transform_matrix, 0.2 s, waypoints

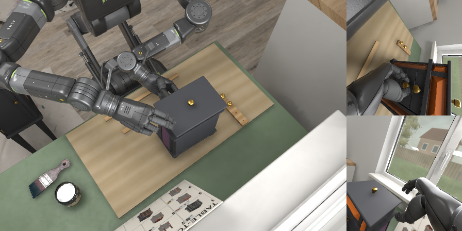R 619 -190 1088, 35 50 -79, 79 29 53, 60, tips 15 9 125, 24 84 125, 7 84 126, -10 40 66, -22 39 59. L 531 -69 936, 99 -11 4, -11 -71 69, 11, tips 15 -33 124, 24 -59 126, 7 -59 125, -10 -43 56, -22 -42 51. Base. Camera 926 -383 1887, -34 26 -90, 59 80 1
right matrix: -0.497 0.795 0.348 0.619 0.816 0.292 0.498 -0.190 0.294 0.532 -0.794 1.088; gripper: 0.060; thumb: 0.015 0.009 0.125; index: 0.024 0.084 0.125; middle: 0.007 0.084 0.126; ring: -0.010 0.040 0.066; little: -0.022 0.039 0.059
left matrix: 0.046 -0.111 0.993 0.531 0.693 -0.712 -0.112 -0.069 0.719 0.693 0.044 0.936; gripper: 0.011; thumb: 0.015 -0.033 0.124; index: 0.024 -0.059 0.126; middle: 0.007 -0.059 0.125; ring: -0.010 -0.043 0.056; little: -0.022 -0.042 0.051
base: 0.000 0.000 0.000

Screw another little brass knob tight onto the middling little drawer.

right matrix: -0.497 0.795 0.348 0.619 0.817 0.293 0.498 -0.189 0.294 0.531 -0.795 1.088; thumb: 0.014 0.009 0.125; index: 0.024 0.085 0.125; little: -0.021 0.039 0.059
left matrix: 0.045 -0.112 0.993 0.531 0.697 -0.708 -0.111 -0.069 0.715 0.697 0.046 0.936; gripper: 0.000; thumb: 0.016 -0.045 0.121; index: 0.023 -0.054 0.124; middle: 0.006 -0.053 0.123; ring: -0.010 -0.042 0.056
